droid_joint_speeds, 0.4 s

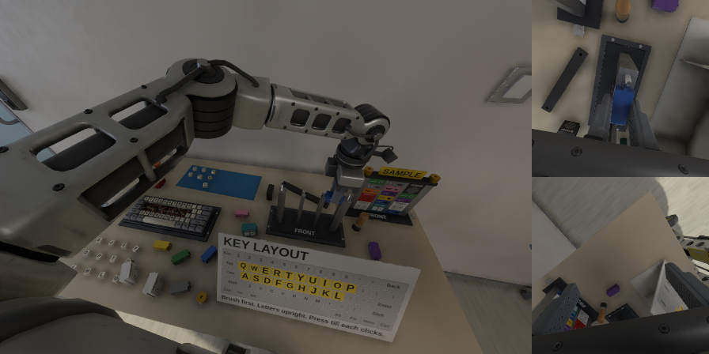R joints 136 95 -126 127 -86 100 -37, 300 -380 262, 0 0 -100, -94 34 0, 110. L joints 95 -7 -108 64 -76 76 -18, 463 -86 178, 0 0 -100, -100 -6 0, 21. Torso joints 478. Base. Head 14 45. Camera 119 20 554, 69 18 -71, 25 -97 0

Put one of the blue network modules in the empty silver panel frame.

[0.00, 0.00, 0.00, 0.00, 0.00, 0.00, 0.00, 0.00, -0.25, -0.06, -0.13, -0.13, -0.13, -0.18, -0.03, 1.00, 0.000, 0.000, 0.000, 0.000, 0.00, 0.00]
